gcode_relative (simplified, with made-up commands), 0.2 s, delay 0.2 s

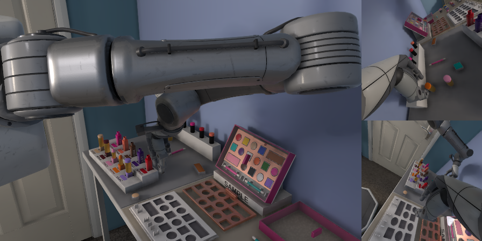R 404 -96 161, 0 0 -100, 37 93 0, 14, tips 15 30 134, 16 72 136, 7 47 80, -11 43 71. L 748 231 72, 0 0 -100, -14 99 0, 20, tips 14 -25 134, 17 -77 135, 7 -47 80, -11 -43 71. Camera -79 -683 614, 64 66 -39, 71 -71 -3

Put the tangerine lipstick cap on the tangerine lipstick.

T1 G91 G1 X0.0 Y0.0 Z0.0 A0.0 B0.0 C0.0 S13.4
T2 G91 G1 X-1.2 Y-0.4 Z-11.7 A0.0 B0.0 C0.0 S15.8
T2 M100 (thumb) 0.5 -3.8 0.3
T2 M100 (index) 0.1 4.1 0.0
